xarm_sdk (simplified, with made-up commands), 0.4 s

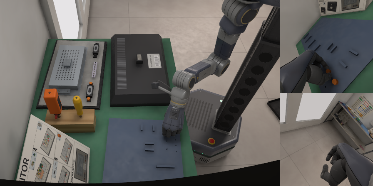R 532 -634 78, 0 0 -100, 73 -69 0, 4, tips 18 33 106, 18 61 108, 7 43 74, -10 40 66, -22 39 60. L 195 572 24, 0 0 -100, 9 -100 0, 2, tips 15 -34 125, 16 -58 125, 6 -44 72, -10 -40 63, -21 -39 57. Base. Camera 146 1099 935, 19 -58 -79, -93 -37 4
right.set_servo_cartesian([532.3, -634.4, 77.6, 179.9, 0.1, 46.5])
right.set_gripper_position(39)
right.move_thumb(18.0, 32.7, 106.1)
right.move_index(18.1, 60.8, 107.5)
right.move_middle(6.7, 43.4, 74.1)
right.move_ring(-10.1, 40.3, 66.0)
right.move_little(-21.6, 38.7, 59.9)
left.set_servo_cartesian([195.5, 572.2, 23.7, -180.0, -0.2, 5.0])
left.set_gripper_position(16)
left.move_thumb(15.2, -34.3, 124.6)
left.move_index(16.2, -58.3, 125.5)
left.move_middle(6.2, -43.9, 71.6)
left.move_ring(-9.8, -40.0, 63.3)
left.move_little(-21.0, -38.9, 57.3)
base.move(0.0, 0.0, 0.0)

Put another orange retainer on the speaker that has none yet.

right.set_servo_cartesian([532.2, -634.4, 77.8, 180.0, 0.1, 46.5])
left.set_servo_cartesian([195.8, 572.5, 32.7, -180.0, -0.2, 5.0])
left.set_gripper_position(0)
left.move_thumb(15.9, -40.8, 122.9)
left.move_index(16.8, -52.6, 123.7)
left.move_middle(6.2, -43.9, 69.5)
left.move_ring(-9.9, -40.5, 61.7)
left.move_little(-20.7, -39.3, 56.2)
